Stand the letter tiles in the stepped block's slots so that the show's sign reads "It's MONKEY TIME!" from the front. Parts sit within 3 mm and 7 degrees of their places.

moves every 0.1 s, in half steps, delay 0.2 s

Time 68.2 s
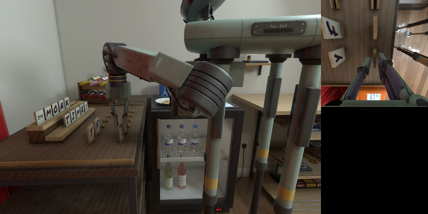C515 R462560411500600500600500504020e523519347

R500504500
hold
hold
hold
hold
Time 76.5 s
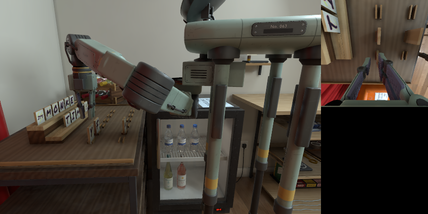C515 R432553412499600500600501504020e493519353

R500506500e506486503
hold
R500500500
hold
R500502500
R501516502
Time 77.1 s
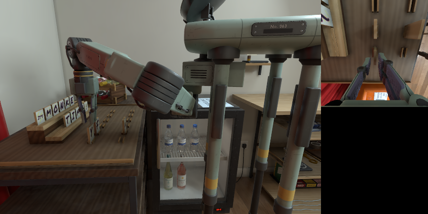C515 R434555409500600500600500504020e499518351

R503532501
R503536501
R500530500500500500480
R500520500
R500512500
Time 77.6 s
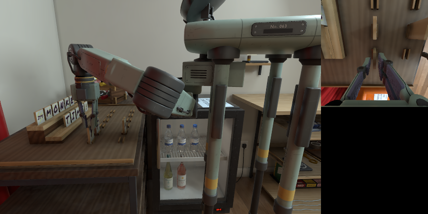C515 R434561410500600500600500504020e499521350

R500506500
hold
hold
hold
hold
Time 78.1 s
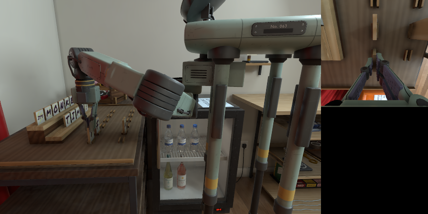C515 R434563410500600500600500504007e499522350

R500478500
R497456504
R484444517
R472450536
R460456556
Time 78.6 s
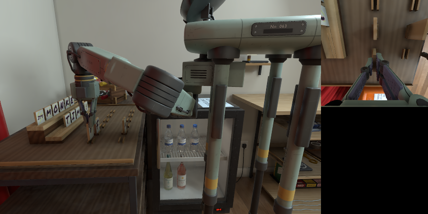C515 R433558410500600500600500504007e499520351

R455462572
R452466587
R451470595
R454474600
R455478602
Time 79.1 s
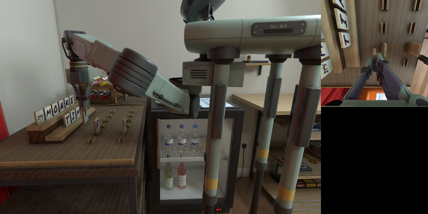C515 R423547427501600500600499504007e483511361

R454482604
R453486607e420502584
R453490607e422510587
R454492604
R453494603
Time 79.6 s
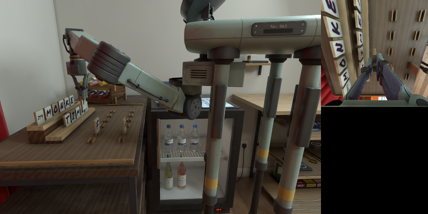C515 R411542454501600500600499504007e464506382

R452496605
R449498603
R446500602
R447502592
R447506583
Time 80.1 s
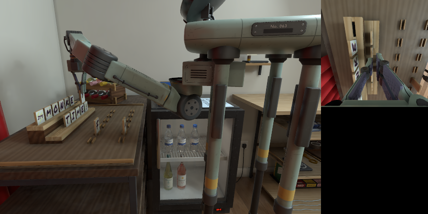C515 R399541481501600500600499504007e449506408

R447508567
R449510548
R454510525
R461512507
R475512495
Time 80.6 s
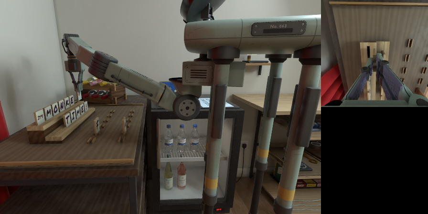C515 R386542499501600500600499504007e444509434

R489512497
hold
hold
hold
R499506498
